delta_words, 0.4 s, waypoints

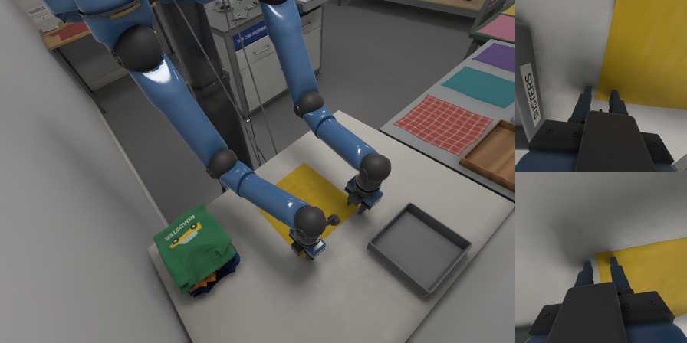R 23 775 283, -6 100 7, -62 -9 78, 34. L 209 775 423, -5 100 7, -62 -8 78, 34. Base. Camera 796, -13 78 61, 99 16 0

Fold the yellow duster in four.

R down 10 tipaway 0 L down 8 tipaway 0 B500500500
